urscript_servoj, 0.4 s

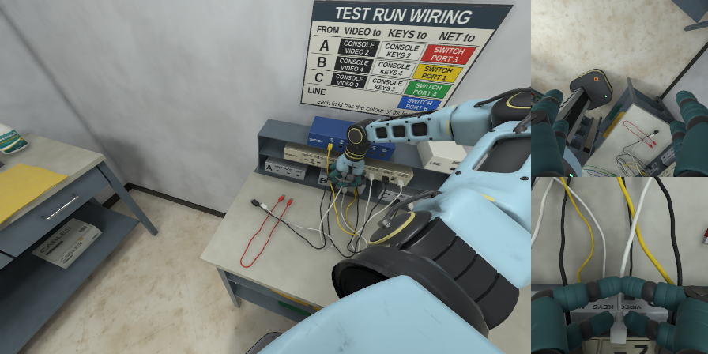R joints 16 111 -50 100 106 -55 -40, 324 -568 128, 1 -3 -100, 84 55 0, 0, tips 19 -4 110, 19 7 110, -19 12 108, -19 -13 108. L joints 148 17 -146 40 -33 115 -17, 500 276 574, 0 0 -100, 91 -43 0, 112, tips 19 66 131, 19 -66 131, -19 -66 131, -19 66 131. Torso joints 764. Base. Head -38 45. Camera 117 -52 646, 56 -44 -71, -62 -79 0
servoj([0.2878, 1.9295, -0.8691, 1.7382, 1.8431, -0.9665, -0.6957]) # right
rq_move(255) # right
set_thumb([0.019, -0.004, 0.110]) # right
set_index([0.019, 0.007, 0.110]) # right
set_middle([-0.019, 0.012, 0.108]) # right
set_ring([-0.019, -0.013, 0.108]) # right
servoj([2.5765, 0.2917, -2.5440, 0.6940, -0.5840, 2.0090, -0.3003]) # left
rq_move(0) # left
set_thumb([0.019, 0.066, 0.131]) # left
set_index([0.019, -0.066, 0.131]) # left
set_middle([-0.019, -0.066, 0.131]) # left
set_ring([-0.019, 0.066, 0.131]) # left
set_torso([0.764])
set_base([0.000, 0.000, 0.0000])
set_head([-0.6642, 0.7846])

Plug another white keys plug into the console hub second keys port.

servoj([0.2863, 1.9052, -0.8443, 1.7000, 1.8388, -0.9959, -0.7272]) # right
rq_move(254) # right
set_thumb([0.019, 0.009, 0.098]) # right
set_index([0.019, -0.013, 0.091]) # right
set_middle([-0.019, -0.005, 0.094]) # right
set_ring([-0.019, 0.004, 0.094]) # right
servoj([2.5755, 0.2906, -2.5439, 0.6925, -0.5839, 2.0095, -0.3004]) # left
